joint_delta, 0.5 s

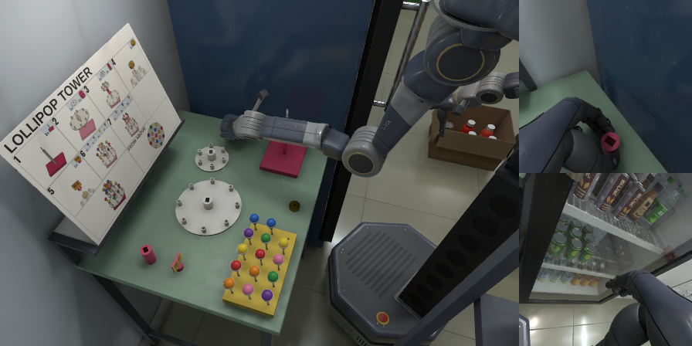R joints -12 -54 1 110 -17 -21 26, 201 -199 810, 0 0 -100, 100 0 0, 96, tips 15 -12 123, 21 106 124, 4 106 125, -13 107 122, -28 104 102. L joints 27 21 -7 56 40 -42 -10, 585 289 820, 18 -46 -87, -94 -35 0, 23, tips 15 -24 125, 24 -63 126, 6 -62 126, -10 -40 66, -22 -39 60. Torso joints 708. Base. Camera -102 799 1652, 48 -41 -78, -66 -75 -1

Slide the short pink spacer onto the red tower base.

Rt500500500i500500500m500500500r500500500 L499493501543471473539483t501486497i499506498m500507497r500500496l501499496
